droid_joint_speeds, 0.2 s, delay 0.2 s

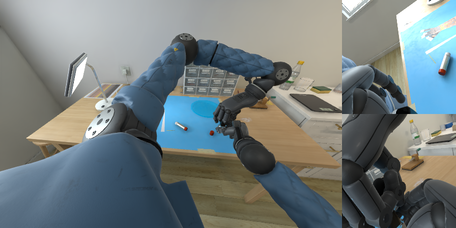R joints 83 -15 -88 79 -158 44 -56, 478 351 114, -15 83 -54, 98 17 0, 23, tips 17 26 124, 25 66 124, 6 65 124, -14 43 56. L joints -48 133 55 92 127 -110 -150, 473 351 154, 0 0 -100, 99 -13 0, 24, tips 17 -19 124, 26 -74 125, 6 -44 75, -13 -40 67. Torso joints 203. Camera 151 84 474, 24 74 -62, 95 -31 0

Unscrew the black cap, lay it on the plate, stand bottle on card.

[0.00, 0.00, 0.00, 0.00, 0.00, 0.00, 0.00, 0.91, 0.000, 0.000, 0.000, 0.000, 0.000, 0.000, 0.000, 0.000, 0.000, 0.000, 0.000, 0.000, -0.01, 0.00, 0.00, 0.00, -0.01, 0.01, 0.00, 0.84, 0.000, -0.009, 0.000, -0.001, 0.010, 0.000, 0.000, 0.000, 0.000, 0.000, 0.000, 0.000, 0.000]
